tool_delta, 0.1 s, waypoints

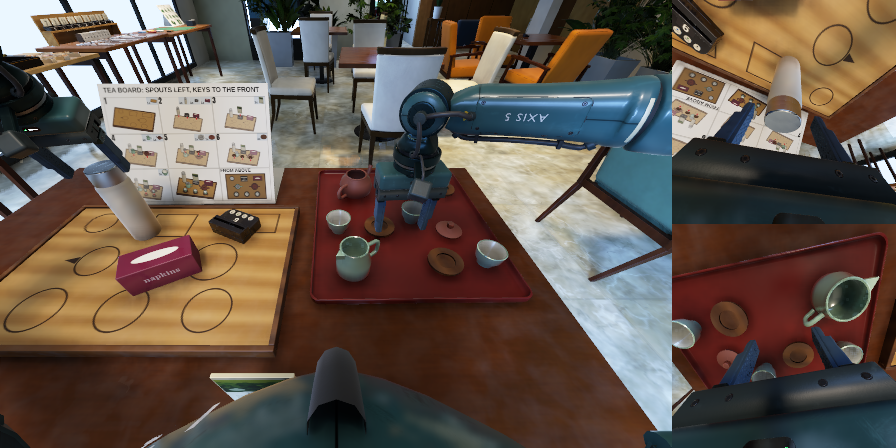R 123 322 348, 1 100 -1, -100 1 -7, 74. L -431 227 394, -9 94 34, -97 -1 -25, 79. Base. Head 0 43. Camera 1179, 0 68 73, 100 0 0

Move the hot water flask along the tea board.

R500501500500500500500 L500499521501501500500 B500500500 E499499
